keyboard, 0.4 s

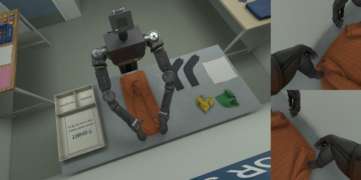R -14 1152 8, 0 100 0, 53 0 -85, 52, tips 13 7 105, 17 72 105, 3 71 106, -11 72 102, -23 74 92. L 149 1149 59, 0 100 0, -6 0 100, 52, tips 12 -7 105, 18 -71 105, 3 -71 105, -11 -72 102, -23 -73 92. Base. Camera 1187, -6 93 35, 100 7 0

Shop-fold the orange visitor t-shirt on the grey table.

R> r1 L> r1
